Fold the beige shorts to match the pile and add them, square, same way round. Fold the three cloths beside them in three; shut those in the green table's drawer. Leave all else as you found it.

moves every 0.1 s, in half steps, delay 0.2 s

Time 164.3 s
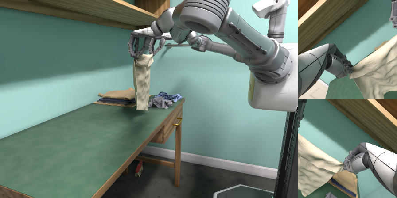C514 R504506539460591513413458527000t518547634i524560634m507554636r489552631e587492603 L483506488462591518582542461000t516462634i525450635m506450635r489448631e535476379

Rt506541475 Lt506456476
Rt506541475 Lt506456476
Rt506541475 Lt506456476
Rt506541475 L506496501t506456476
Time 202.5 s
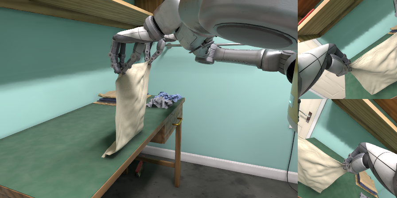C514 R499513455464592513413461530000t518548633i527554636m506550635r489551631e575507517 L479515402465592515585539464000t518455634i526444636m507447636r489449631e528486296

R532526490500500503500t505539476e511494512 L532524490501500504500t506460476
R527530493502500503500t505539476e512490514 L529530492t506460476
R518532495502500503500t505539476e507498507 L518532495502502503500t506460476
R503534500502500503500t505539476 L503532500502500503500t506460476
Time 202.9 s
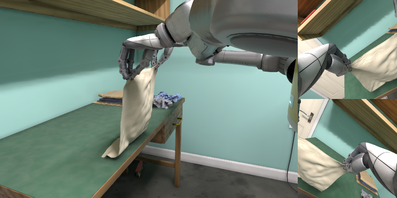C514 R506518452462591513414460530000t518548633i527554636m506550635r489551631e576509518 L485520400462591516584541464000t518455634i526444636m507447636r489449631e529489293

R487534506501500504500t505539476 L487532506502500506500t506460476
R476530512501500504500t505539476 L476528512t506460476
R473524514501500504500t505539476 L473524514501500504500t506460476e486518515
R473520514502500503500t505539476 L470518514502500503500t506460476e488516514
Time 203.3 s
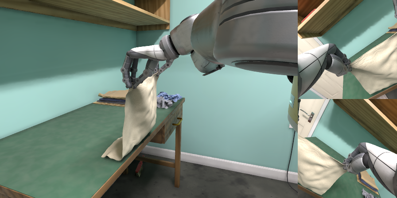C514 R506525452459590515415456530000t518548633i527554636m506550635r489551631e577510519 L486527400460590517583544465000t518455634i526444636m507447636r489449631e528493292

R472518512502500503500t505539476 L470516514503500505500t506460476e488518514
R470516514501500504500t505539476 L470518514t506460476
R469518515501500504500t505539476 L470518514501500504500t506460476
R470518516501500504500t505539476 L470518514t506460476
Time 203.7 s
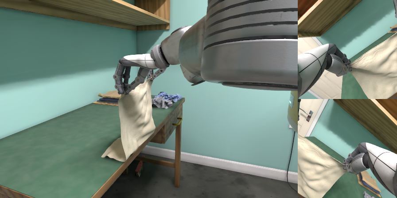C514 R500529455457589516416454529000t518547633i527554636m506550635r489551631e577514520 L480531402457589518582546465000t518455634i526444636m507447636r489449631e526497295

R470520514501500504500t505539476 L470518514502500503500t506460476
R472520512501498504500t505539476 L470520514503500505500t506460476
R474522511501498504500t505539476e502530499 L473522514t506460476
R475524513501500504500t505539476 L475524513501500504500t506460476
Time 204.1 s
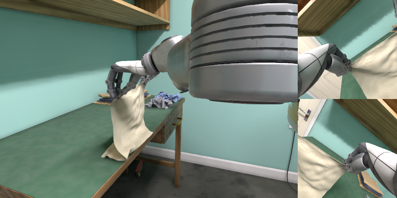C514 R493533457455588516417452529000t518547633i527554636m506550635r489551631e577517520 L473536405456588519581548466000t518455634i526444636m507447636r489449631e524501297

R475524513501500504500t505539476 L474524511501500504500t506460476
R475526513501500504500t505539476 L474528511502500503500t506460476
R475526513501500504500t505539476 L474524511502500503500t506460476
R475526513501500504500t505539476 L476526512502500503500t506460476
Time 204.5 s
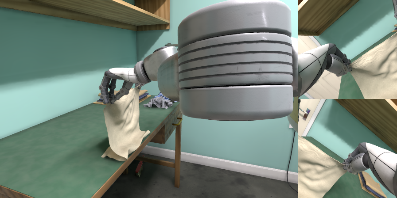C514 R487539460453586517418450528000t518547633i527554636m506550635r489551631e577522519 L466541408453586520579551466000t518455634i526444636m507447636r489449631e521505300

R475526513501500504500t505539476 L476526512501500504500t506460476
R476528512501500504500t505539476 L476526512501500504500t506460476e490520514
R476526512501500504500t505539476e495514493 L476526512502502503500t506460476
R476528512501500504500t505539476 L475526510502500503500t506460476
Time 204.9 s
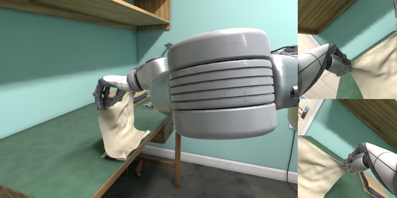C514 R481544462451585517420448528000t518547633i527554636m506550635r489551631e577527519 L461546410452585520578553467000t518455634i526444636m507447636r489449631e519511303

R476524512t505539476 L475526510502500503500t506460476
R478530511502500503500t505539476 L476528512501500504500t506460476
R478528511t505539476 L478528511501500504500t506460476
R481526508501500504500t505539476 L482526510502500503500t506460476
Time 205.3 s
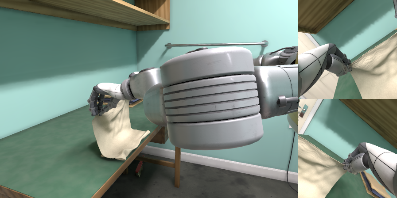C514 R475550464449584518421446528000t518547633i527554636m506550635r489551631e577530518 L455552412450584522577554467000t518455634i526444636m507447636r489449631e518515305

R484520509t505539476 L483520507502500503500t506460476
R487516506t505539476 L487516506t506460476
R492512506500500503500t505539476 L493510505t506460476
Rt505539476 L497504502501500502500t506460476
